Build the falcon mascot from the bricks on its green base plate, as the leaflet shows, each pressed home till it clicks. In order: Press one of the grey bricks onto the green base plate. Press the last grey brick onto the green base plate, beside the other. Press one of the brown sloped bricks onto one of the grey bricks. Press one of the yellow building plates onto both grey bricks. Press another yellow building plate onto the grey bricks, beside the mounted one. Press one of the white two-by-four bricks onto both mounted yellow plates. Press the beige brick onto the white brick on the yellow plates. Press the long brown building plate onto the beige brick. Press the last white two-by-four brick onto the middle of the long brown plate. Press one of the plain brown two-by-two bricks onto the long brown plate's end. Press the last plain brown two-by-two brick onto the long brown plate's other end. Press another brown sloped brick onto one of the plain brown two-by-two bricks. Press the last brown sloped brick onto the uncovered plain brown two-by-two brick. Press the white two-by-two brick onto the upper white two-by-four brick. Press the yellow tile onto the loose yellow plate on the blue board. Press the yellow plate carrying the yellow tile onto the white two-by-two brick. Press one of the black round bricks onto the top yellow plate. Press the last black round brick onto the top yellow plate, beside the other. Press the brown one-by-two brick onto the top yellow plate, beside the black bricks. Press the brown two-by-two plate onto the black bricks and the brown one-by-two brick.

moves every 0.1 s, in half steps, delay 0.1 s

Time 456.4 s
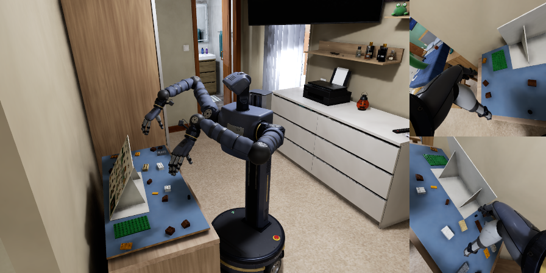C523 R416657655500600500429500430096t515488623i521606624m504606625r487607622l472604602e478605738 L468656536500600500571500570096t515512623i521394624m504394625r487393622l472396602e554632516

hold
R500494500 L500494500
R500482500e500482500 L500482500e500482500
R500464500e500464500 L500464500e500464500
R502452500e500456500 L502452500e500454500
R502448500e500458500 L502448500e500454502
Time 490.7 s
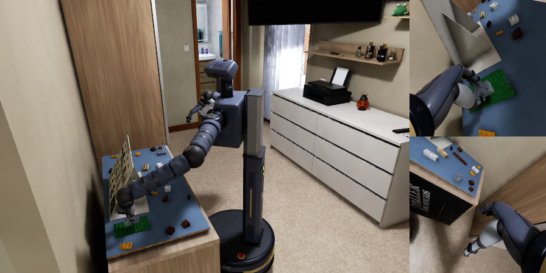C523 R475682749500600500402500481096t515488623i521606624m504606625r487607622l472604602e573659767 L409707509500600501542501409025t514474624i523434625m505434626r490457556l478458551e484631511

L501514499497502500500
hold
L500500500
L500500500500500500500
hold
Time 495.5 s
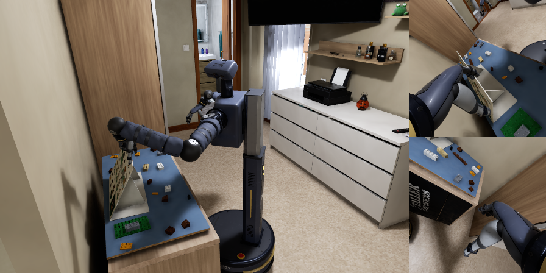C523 R475682749500600500402500481096t515488623i521606624m504606625r487607622l472604602e573659767 L409643544499600501506501400088t515505624i524402626m506402625r490460566l479461559e483624512

L441488529499512499500
L459496520499510499500
L479500510
L494500503
hold
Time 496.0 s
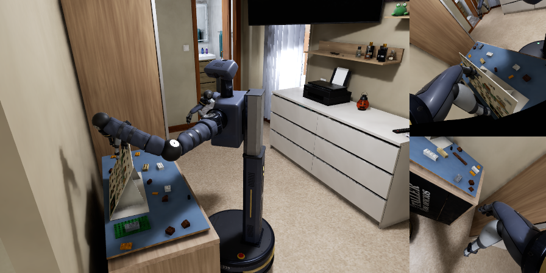C523 R475682749500600500402500481096t515488623i521606624m504606625r487607622l472604602e573659767 L397641549501600500497500400088t515505624i524402626m506402625r490460566l479461559e462627521

hold
B500500499
B501500490
B502500474
R501500501 L499500504 B504500455
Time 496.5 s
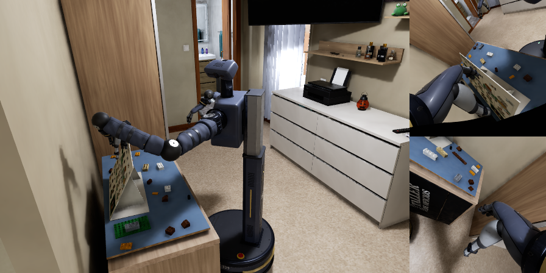C523 R477682750500600500402500482096t515488623i521606624m504606625r487607622l472604602e574659767 L396641552500600500495500400088t515505624i524402626m506402625r490460566l479461559e461627521

B505500442
R502502504 B505500436
B505500437
L500498500 B505500443
B504500455
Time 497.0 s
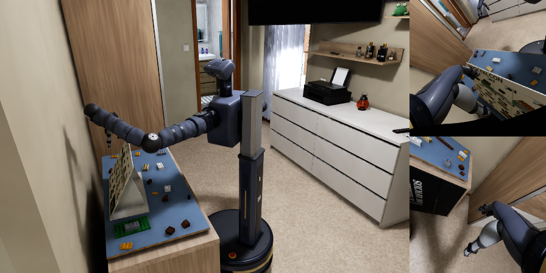C523 R501682763500600500400500504096t515488623i521606624m504606625r487607622l472604602e597659758 L378641587501600500474500403088t515505624i524402626m506402625r490460566l479461559e436627541

L501500498 B503500471
R499500497
R497500496 L501500494 B501500499
B500500500
B500500497
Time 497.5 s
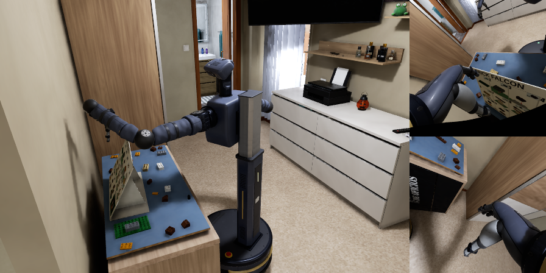C523 R508682765500600500401500511096t515488623i521606624m504606625r487607622l472604602e607659753 L374641598500600500467500406088t515505624i524402626m506402625r490460566l479461559e426627552

B500500494
B501500492
B501500490
B501500489
B501500487
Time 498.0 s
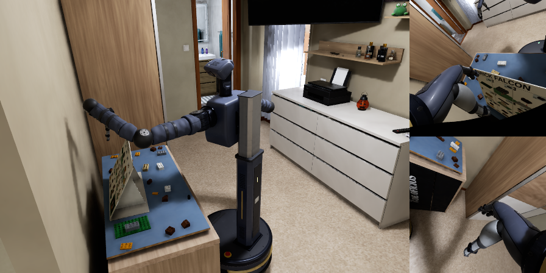C523 R511682766500600500401500514096t515488623i521606624m504606625r487607622l472604602e609659752 L372641603500600500464500407088t515505624i524402626m506402625r490460566l479461559e424627554

B501500486
B501500485
B502500485
B502500484
B501500483
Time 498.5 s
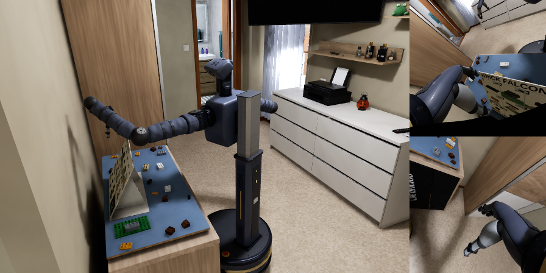C523 R518682768500600500402500519096t515488623i521606624m504606625r487607622l472604602e615659748 L370641612500600500460500409088t515505624i524402626m506402625r490460566l479461559e419627561

B501500483
B502500483
B502500482
B501500482
B501500483
